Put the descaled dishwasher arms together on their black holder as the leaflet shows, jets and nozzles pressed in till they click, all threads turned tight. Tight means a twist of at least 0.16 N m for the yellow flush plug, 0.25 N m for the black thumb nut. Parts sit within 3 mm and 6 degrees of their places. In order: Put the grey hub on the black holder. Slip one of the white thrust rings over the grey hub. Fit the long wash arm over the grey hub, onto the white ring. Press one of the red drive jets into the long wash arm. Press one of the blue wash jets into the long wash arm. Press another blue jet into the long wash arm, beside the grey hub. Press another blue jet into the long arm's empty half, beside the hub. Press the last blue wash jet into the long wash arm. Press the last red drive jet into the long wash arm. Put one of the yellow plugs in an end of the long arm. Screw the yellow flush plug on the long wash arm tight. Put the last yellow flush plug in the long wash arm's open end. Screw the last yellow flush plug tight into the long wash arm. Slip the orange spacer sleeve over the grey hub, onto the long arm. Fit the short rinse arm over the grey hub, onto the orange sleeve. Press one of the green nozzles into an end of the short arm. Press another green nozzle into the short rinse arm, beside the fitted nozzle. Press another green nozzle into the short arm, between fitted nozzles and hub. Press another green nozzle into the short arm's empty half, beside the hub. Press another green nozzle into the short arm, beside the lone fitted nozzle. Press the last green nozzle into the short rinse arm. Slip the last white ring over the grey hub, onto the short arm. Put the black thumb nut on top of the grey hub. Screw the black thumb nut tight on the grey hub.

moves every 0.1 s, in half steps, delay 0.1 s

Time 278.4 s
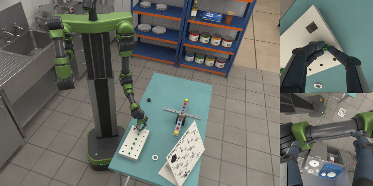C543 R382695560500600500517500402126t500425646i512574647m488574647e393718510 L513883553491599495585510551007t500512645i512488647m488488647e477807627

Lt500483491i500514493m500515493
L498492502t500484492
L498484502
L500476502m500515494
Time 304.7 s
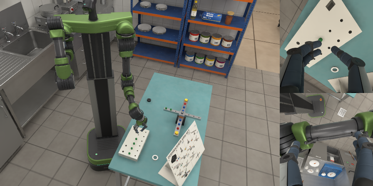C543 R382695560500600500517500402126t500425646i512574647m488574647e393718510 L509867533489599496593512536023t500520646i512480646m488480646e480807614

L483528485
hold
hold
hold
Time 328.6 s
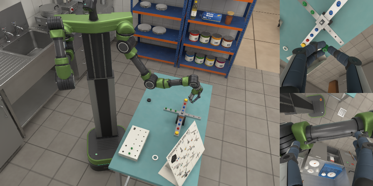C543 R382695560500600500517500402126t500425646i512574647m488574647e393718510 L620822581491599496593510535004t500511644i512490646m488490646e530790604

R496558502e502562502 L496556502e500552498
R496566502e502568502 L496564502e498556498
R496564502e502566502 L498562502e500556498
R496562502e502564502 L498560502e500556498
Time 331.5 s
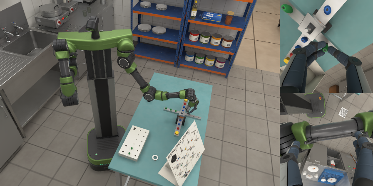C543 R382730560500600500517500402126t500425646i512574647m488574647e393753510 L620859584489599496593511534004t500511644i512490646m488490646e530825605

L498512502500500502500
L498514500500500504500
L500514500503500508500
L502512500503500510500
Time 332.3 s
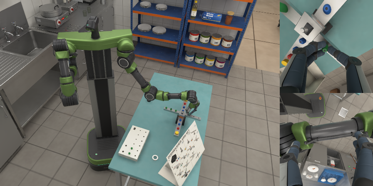C543 R382730560500600500517500402126t500425646i512574647m488574647e393753510 L621863584484599497593516534003t500511644i512491645m488490646e533823604

L496522502
L496524502
L496526502
L496526500
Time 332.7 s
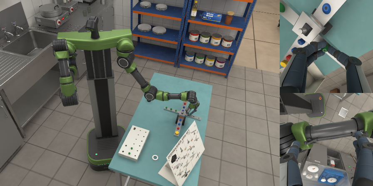C543 R382730560500600500517500402126t500425646i512574647m488574647e393753510 L621865584485599497593515534003t500510643i512491645m488490645e533823604

L494530501500500502500t500488495m500513495
L500500502500500500500t500486494i500512495
L498498502
hold
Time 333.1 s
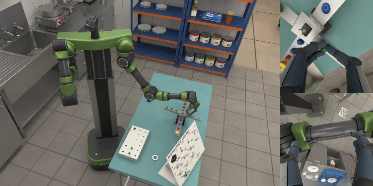C543 R382730560500600500517500402126t500425646i512574647m488574647e393753510 L622865584485599498593515534003t500510643i512491645m488490646e533823604

hold
hold
hold
L496498502498500496500
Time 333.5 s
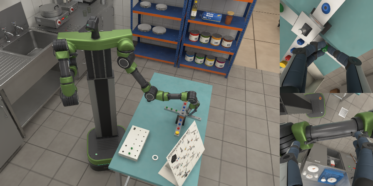C543 R382730560500600500517501402126t500425646i512574647m488574647e393753510 L622865584485599498593515534003t500510643i512491646m488489646e533823604

L496496502497500494500
L494494503497500490500
L494492503497500490500
L496492502497500492500
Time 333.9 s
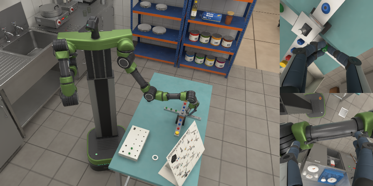C543 R382730560500600500517500402126t500425646i512574647m488574647e393753510 L621864584488599497593513534003t500510643i512491646m488489646e531824605

hold
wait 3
Lt500489495i500510496m500510496
L498496502t500496499i500504499m500503499
L498494502t500501500i500499500m500499500
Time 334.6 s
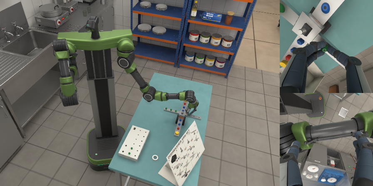C543 R382730560500600500517500402126t500425646i512574647m488574647e393753510 L621864584490599496593511534003t500510643i512490646m488489646e529826605

L498492502t500502500i500498500m500498500
L498480502t500503500i500497500m500497500
L496468498t500504500i500497500m500496500
L481462492t500506501i500493500m500494500
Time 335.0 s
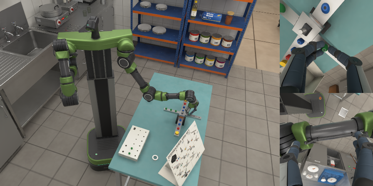C543 R382730560500600500517501402126t500425646i512574647m488574647e393753510 L621863584490599496593511534009t500513644i512487647m488486646e530826605

L462466479500504500500t500505501i500494500
L426472458500508500500t500504501i500496500m500497500
L398478437500512500500t500503501
L373484423500514500500
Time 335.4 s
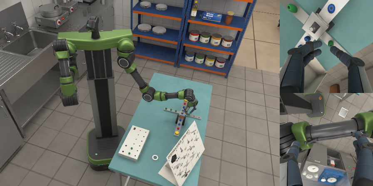C543 R382730560500600500517500402126t500425646i512574647m488574647e393753510 L617858581491599496594510533020t500518645i512481647m488481646e527827604

L362490416500516500500
L356496414500518500500
L356498412500518502500
L356500412500516502500
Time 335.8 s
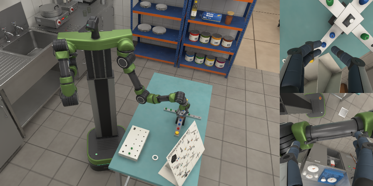C543 R382730560500600500517501402126t500425646i512574647m488574647e393753510 L596856568491600497597509525022t500520645i512481647m488481646e514833602

L356498412500516502500
L354500412500516502500
L356498412500518502500
L356498410500518502500
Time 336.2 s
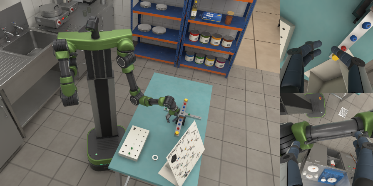C543 R382730560500600500517501402126t500425646i512574647m488574647e393753510 L573856554491600498598509516022t500520645i512481647m488481646e502837602

L356498412500516500500
L356500412500516502500
L356498412498516502500
L356500412500518502500
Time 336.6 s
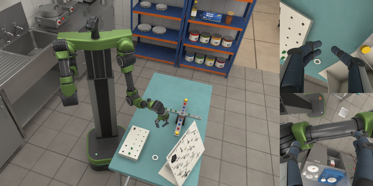C543 R382730560500600500517501402126t500425646i512574647m488574647e393753510 L550856539491600499599509506022t500520645i512481647m488481646e493839601

L356500412500518502500
L358500412500518502500
L358504412498516502500
L364522415498516502500
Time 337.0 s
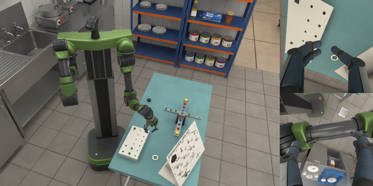C543 R382730560500600500517500402126t500425646i512574647m488574647e393753510 L528856525491600501600509497022t500520645i512481647m488481646e488839597

L371544421498514502500
L383570430500514502500
L396584437500512502500
L422578453
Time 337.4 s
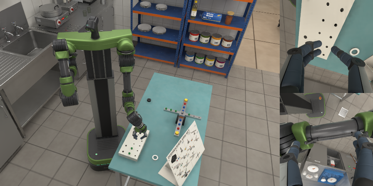C543 R382730560500600500517500402126t500425646i512574647m488574647e393753510 L507862512490600501599510488022t500520645i512481647m488481646e483837592

L447564470498506500500
L473538486
hold
L498506500
